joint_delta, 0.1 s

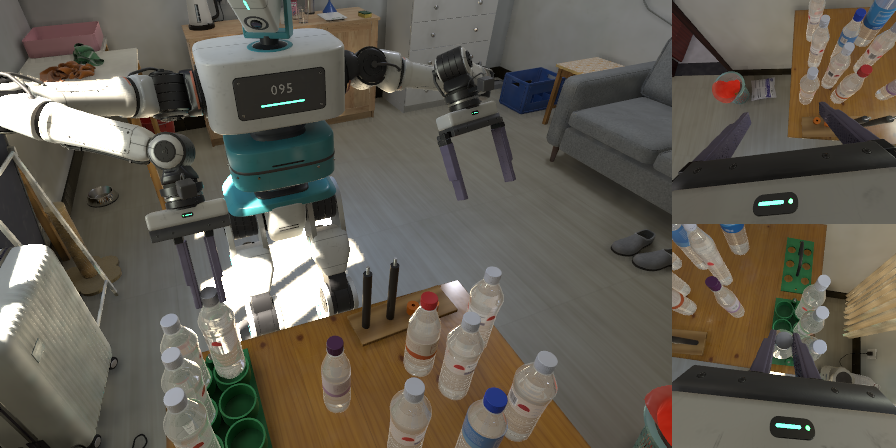R joints 120 57 -122 127 -111 65 74, 489 -236 949, 51 1 -86, 1 -100 0, 29. L joints 27 75 -6 137 -114 95 54, 432 362 1009, 57 10 -82, 17 -98 0, 128. Torso joints 332. Base. Camera 1029 -178 1496, -74 25 -62, 33 94 -2

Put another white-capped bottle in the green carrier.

R482501495504474493514472 L496502503501501498500500
